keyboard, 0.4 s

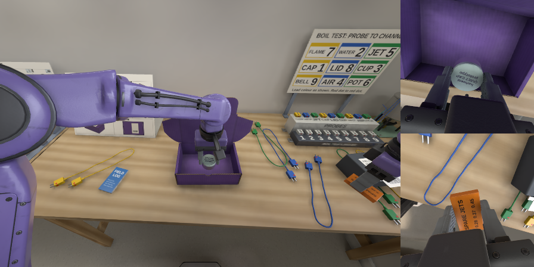R 476 395 216, 0 100 0, 89 0 46, 43. L 31 420 316, -1 100 -1, 100 1 1, 49. Base. Head 0 43. Camera 523, 0 68 73, 100 0 0

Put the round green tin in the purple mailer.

R> a90 r3 w33 e6 x10 L> d1 f45 x10
